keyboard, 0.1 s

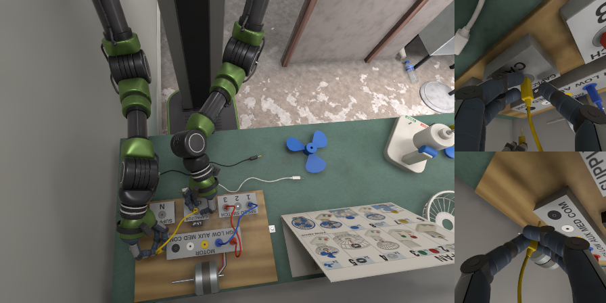R -155 662 -52, 27 80 -54, 55 33 77, 0, tips 0 -8 143, 12 0 144, -12 14 147. L -48 716 62, -16 86 -49, 81 -17 -57, 19, tips 0 19 145, 12 -16 146, -12 -19 147. Base. Camera 776, 6 94 34, 100 -6 0

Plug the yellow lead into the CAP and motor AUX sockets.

R> d7 w1 L> d2 r4 w2 z2
